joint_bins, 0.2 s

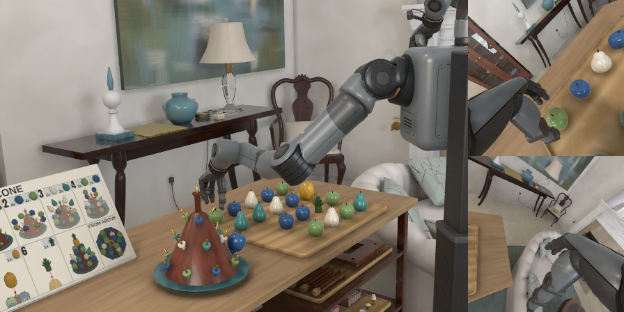R joints 84 56 -43 99 -111 99 -126, 544 -65 506, 0 0 -100, 100 0 0, 96, tips 17 -13 122, 29 106 123, 6 107 125, -18 107 121. L joints -13 46 14 88 37 -51 19, 445 639 82, 0 0 -100, -87 -49 -1, 63, tips 17 -7 124, 27 -86 125, 6 -86 125, -13 -40 66. Torso joints 750. Base. Camera -1316 632 645, 97 -3 -23, -4 -100 -4

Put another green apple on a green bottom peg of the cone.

128 128 128 129 128 128 128 255 128 128 128 128 128 128 128 128 128 128 128 128 128 129 128 128 130 127 127 165 128 128 128 128 128 128 128 128 128 128 128 128 128 128 128 128
